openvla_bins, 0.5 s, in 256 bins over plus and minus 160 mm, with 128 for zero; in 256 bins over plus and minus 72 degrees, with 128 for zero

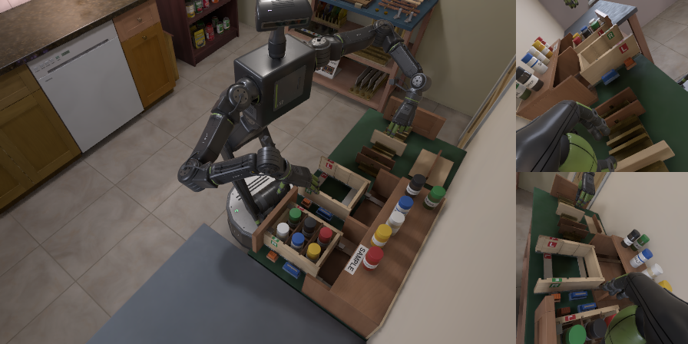R 130 55 1153, 1 60 80, 98 -18 13, 96, tips 15 -12 123, 21 106 124, 4 106 125, -13 107 122, -28 104 102. L 585 -179 1481, 0 60 80, 54 -67 51, 30, tips 15 -25 125, 24 -69 126, 7 -69 125, -10 -40 66, -21 -39 60. Base. Camera 1213, -1 -61 -79

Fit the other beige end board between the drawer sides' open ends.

128 128 128 128 128 128 255 128 128 128 128 128 128 128 128 128 128 128 128 128 128 128 135 131 151 127 132 132 79 128 128 128 128 128 128 128 128 128 128 128 128 128 128 128 128 128 128
